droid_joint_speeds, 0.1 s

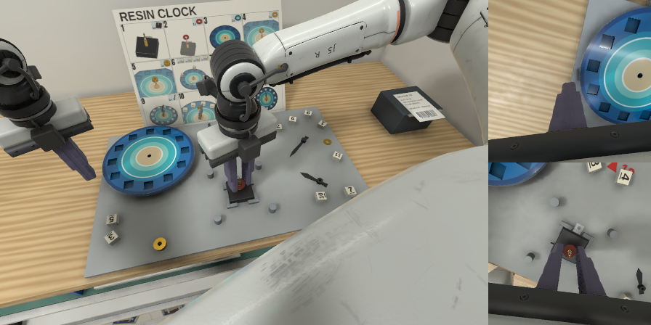R joints 101 47 -108 121 -89 77 73, 376 -179 55, 0 0 -100, 0 -100 0, 23. L joints 102 11 -118 63 -68 73 46, 570 94 59, 0 0 -100, 2 -100 0, 0. Torso joints 369. Base. Head -32 52. Camera 134 -40 481, 52 -33 -79, -53 -85 0

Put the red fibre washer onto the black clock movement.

[-0.12, -0.02, -0.06, -0.02, -0.14, -0.09, 0.02, 0.87, 0.00, -0.01, 0.00, -0.01, 0.00, 0.00, 0.00, 1.00, 0.000, 0.000, 0.000, 0.00, 0.00, 0.00]
